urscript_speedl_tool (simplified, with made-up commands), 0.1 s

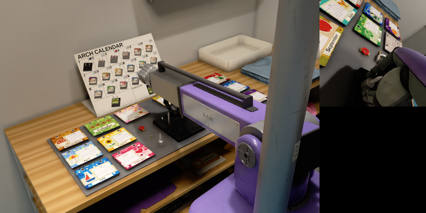R 20 737 1215, 1 100 0, 93 -1 36, 18, tips 16 31 121, 23 65 123, 6 63 122, -7 29 66, -17 30 58. Base. Camera 785, -3 51 86, 100 6 0

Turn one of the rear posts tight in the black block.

speedl(in_tool([0.016, -0.001, -0.009, -0.01, 0.00, -1.88]), a=5)
rq_move(201)
set_thumb([0.000, 0.000, 0.000])
set_index([0.010, 0.007, 0.000])
set_middle([0.010, 0.010, 0.002])
set_ring([-0.002, 0.027, 0.043])
set_little([0.008, -0.003, -0.009])
set_base([0.000, 0.000, 0.00])
